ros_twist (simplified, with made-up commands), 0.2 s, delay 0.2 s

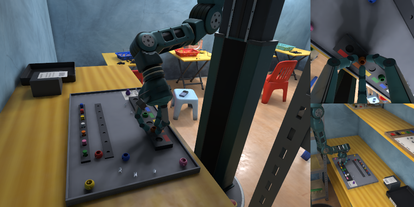R 377 99 40, 0 0 -100, 6 -100 0, 26, tips 0 -21 153, 18 10 152, -19 11 152. Base. Camera 671 536 394, -50 -74 -46, -84 54 5

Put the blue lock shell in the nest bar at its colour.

twist: {linear: {x: 0.077, y: 0.037, z: 0.037}, angular: {x: 0.00, y: 0.00, z: -0.39}}
gripper: {position: 0.032}
thumb: {thumb_x: 0.000, thumb_y: 0.000, thumb_z: 0.000}
index: {index_x: 0.000, index_y: 0.000, index_z: 0.000}
middle: {middle_x: 0.000, middle_y: 0.000, middle_z: 0.000}
cmd_vel: {linear: {x: 0.000, y: 0.000}, angular: {z: 0.00}}
